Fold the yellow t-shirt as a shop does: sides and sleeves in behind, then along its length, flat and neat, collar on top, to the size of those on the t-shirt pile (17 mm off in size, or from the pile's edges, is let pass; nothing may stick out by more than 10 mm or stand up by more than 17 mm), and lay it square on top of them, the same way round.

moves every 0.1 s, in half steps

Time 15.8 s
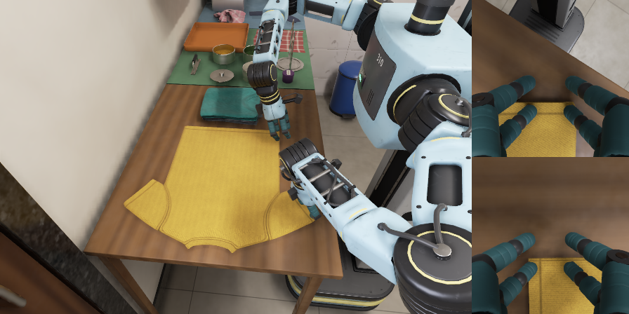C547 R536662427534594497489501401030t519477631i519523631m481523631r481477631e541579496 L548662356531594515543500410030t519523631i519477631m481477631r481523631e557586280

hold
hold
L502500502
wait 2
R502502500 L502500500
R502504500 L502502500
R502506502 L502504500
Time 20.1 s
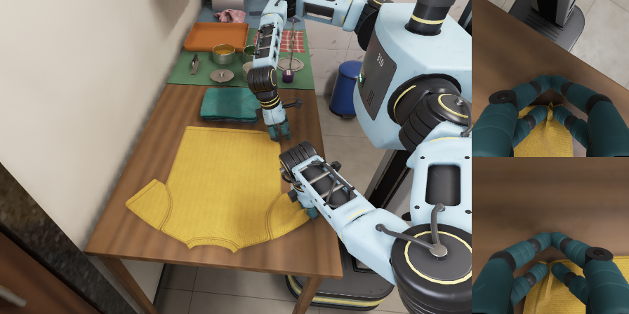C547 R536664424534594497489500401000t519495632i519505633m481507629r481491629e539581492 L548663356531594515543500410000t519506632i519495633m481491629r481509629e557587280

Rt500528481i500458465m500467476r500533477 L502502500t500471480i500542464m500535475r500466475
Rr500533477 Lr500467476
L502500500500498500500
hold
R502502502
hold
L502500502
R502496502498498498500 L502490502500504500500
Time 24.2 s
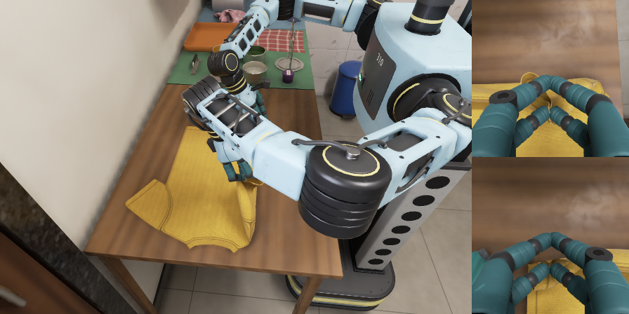C547 R517649426549587494490499401000t519496631i519505632m481507629r481491629e536580487 L505633358539592493481500402000t519504631i519495633m481493629r481506628e532574302

R484502502498500494500 L464504504498510498500
R484502504500500492500 L460510504498512498500r500469477
R482502502500500492500 L456512504500514498500
R480504502500500490500 L454516504500516498500
R478506504498500490500 L452518506500518498500
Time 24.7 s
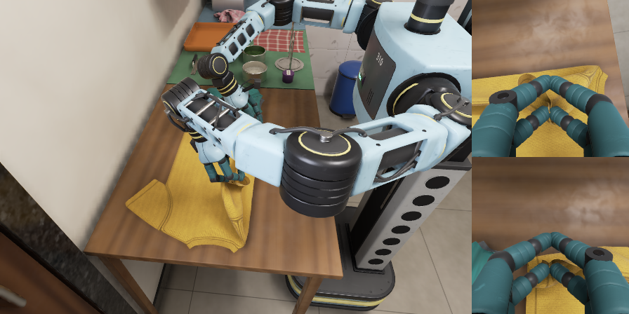C547 R512650427555583494490500401000t519496631i519505632m481507629r481491629e535582483 L496636359541591488471500404000t519504631i519495633m481493629r481506628e527575310

R478508504498500490500 L452522506498518498500
R480510504498500490500 L454526506498518498500
R482510502500500490500 L456530506498518498500
R482512502500500490500 L458534504498518498500
R484512502500500490500 L462536504498518498500
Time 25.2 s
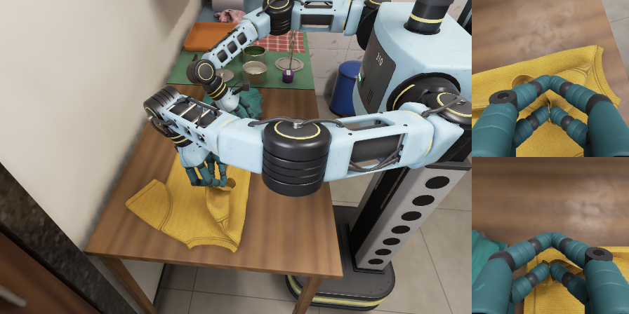C547 R508652427562578493489499401000t519496631i519505632m481507629r481491629e533587477 L485642360541589482459501409000t519504631i519495633m481493629r481506628e521579321

R486514502498500490500 L468536504498518498500
R488514504498500490500 L472538504498518498500
R490514502500500490500 L476536502498516498500
R494512502500500492500 L482534502498514498500e494518542
R496512500500500494500 L486532502498514500500
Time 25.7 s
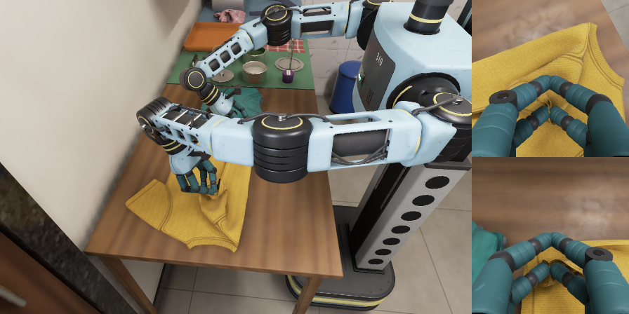C547 R505655428568573492489499401000t519496631i519505632m481507629r481491629e531592470 L479650360542588476448501414000t519504631i519495633m481493629r481506628e518584331

R498510502500500494500 L490528502498512500500
R498510502500500494500 L494524502498510500500
L498516500
hold
hold
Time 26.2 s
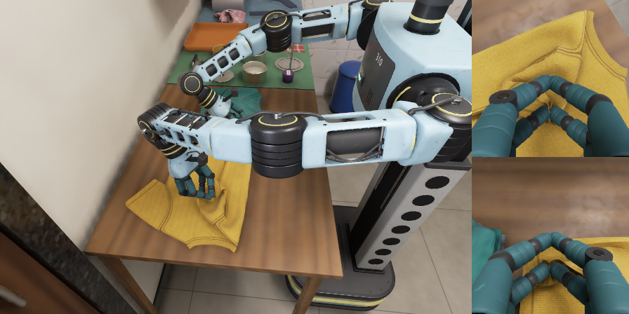C547 R504657428570571492489500401000t519496631i519505632m481507629r481491629e531595466 L477654360540587473444500417000t519504631i519495633m481493629r481506628e518587335

R504498500
hold
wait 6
R504496502 L506492500500498500500
R506494502 L512482500500492500500
R508488500 L520468498500484500500
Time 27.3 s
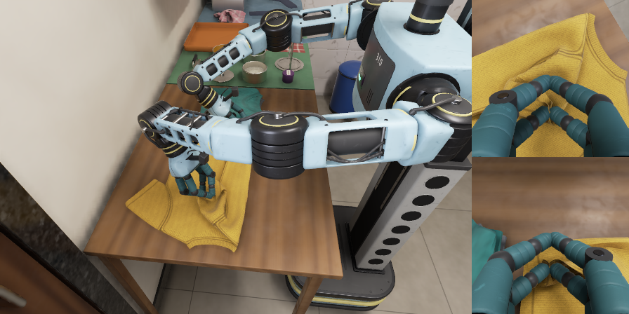C547 R504656428570571492489500401000t519496631i519505632m481507629r481491629e531595466 L478653360541587474446500416000t519504631i519495633m481493629r481506628e518586334

R512482500 L528454496500478500500
R514478498 L534444496500474500500
R516476500 L540438496500470500500m500532476
R514478500e500482512 L542442496500468500500e514470452
R514480500 L544446496500468498500e516470456
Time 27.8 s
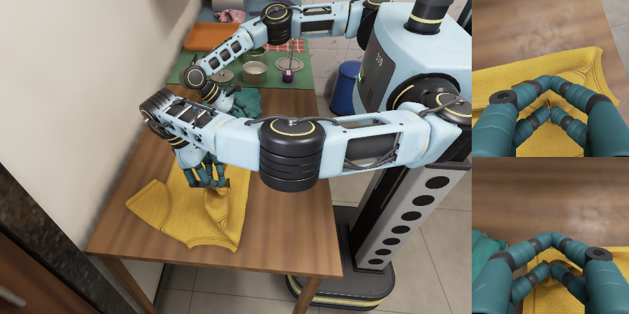C547 R507652428570571492489500401000t519496631i519505632m481507629r481491629e531592470 L486641360544588483464499407000t519504631i519495633m481493629r481506628e520580323

R514484500 L544454496500470498500
R514484500 L544460496500470498500
R514488500 L544466496500472498500
R514488500 L542470496500474498500
R514490500 L542476496502474498500
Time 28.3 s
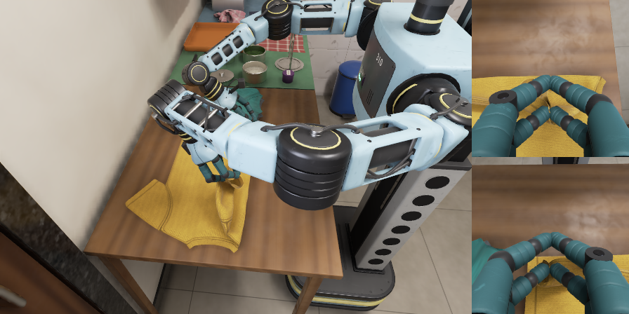C547 R509649427570571492489500401000t519496631i519505632m481507629r481491629e532589473 L495633359547588492485499401000t519504631i519495633m481493629r481506628e525575313

R516490500 L540478496502474498500
R516490500 L540480498500476498500
R516492500 L540482498500478498500
R518494500 L540484498500478498500
R520496500 L540490498500478500500
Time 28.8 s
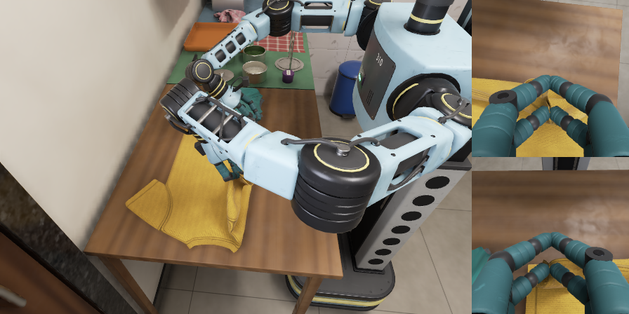C547 R512648427570571492489500401000t519496631i519505632m481507629r481491629e532588476 L503630358548588501502500400000t519504631i519495633m481493629r481506628e530574304

R522498498 L540496498500478498500e522498470
R524502498 L540502498500480498500e522498472
R526508498 L540508496500482498500
R526510500 L540514496500482498500
R526512500 L538518498500484498500
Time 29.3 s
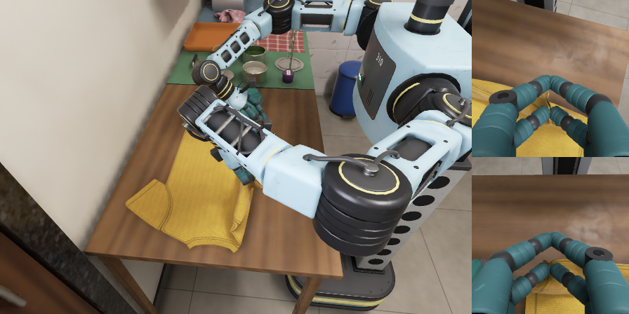C547 R517649426570571492489500401000t519496631i519505632m481507629r481491629e533587480 L512631358548587508517500401000t519504631i519495633m481494629r481506628e536575297

R526514498 L532520498500486498500
R522514500498500498500 L524518498500488498500
R516512500 L514516500502490496500
R510508500500500498500 L502512500
R504504500500500498500 L492510502502496496500
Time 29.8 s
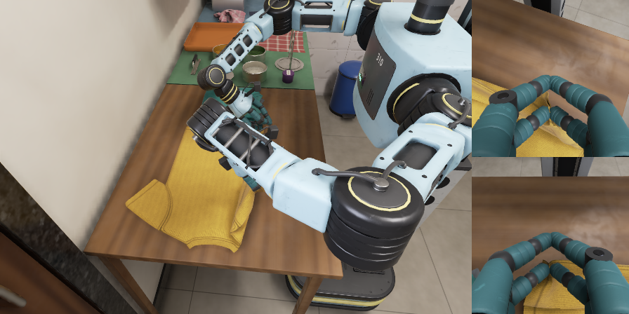C547 R521652426571570492489499401000t519496631i519505632m481507629r481491629e534589482 L515635357549586512524500403000t519504631i519495633m481494629r481506628e538577294

R498502502500500496500 L482508502
R494500502 L476506504500500498500
R492498502 L470504504500502498500
R490498502500500498500 L466504504500502498500
R490498504500500496500 L466506504500502498500
